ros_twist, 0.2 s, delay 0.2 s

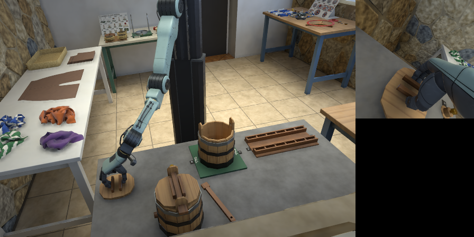R 721 -129 34, 0 -1 -100, 49 -87 1, 49, tips 20 22 149, 31 90 150, 8 90 150, -13 48 80. Base. Camera 1387 477 935, -78 -29 -56, -30 95 -8

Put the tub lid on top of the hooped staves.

twist: {linear: {x: 0.000, y: 0.000, z: 0.000}, angular: {x: 0.00, y: 0.00, z: 0.00}}
gripper: {position: 0.028}
thumb: {thumb_x: 0.009, thumb_y: 0.099, thumb_z: -0.031}
index: {index_x: -0.005, index_y: -0.047, index_z: -0.015}
middle: {middle_x: -0.005, middle_y: -0.046, middle_z: -0.016}
ring: {ring_x: 0.000, ring_y: 0.000, ring_z: -0.010}
cmd_vel: {linear: {x: 0.000, y: 0.000}, angular: {z: 0.00}}
